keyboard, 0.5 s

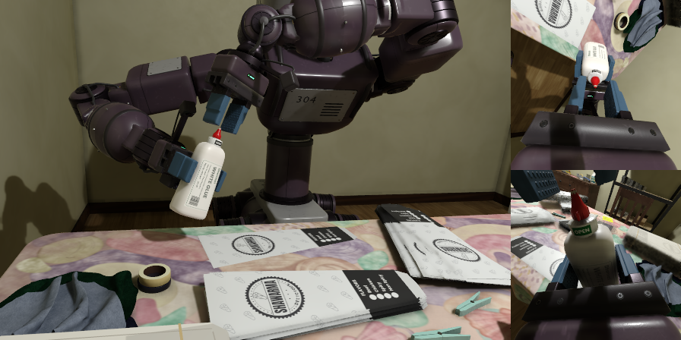R -81 190 627, 67 7 -74, -65 -42 -63, 58. L -53 101 658, -33 90 -29, -66 -44 -61, 32. Camera 313, 1 27 96, 100 -5 0

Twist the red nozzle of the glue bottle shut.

R> x3 L> a5 f13 s4
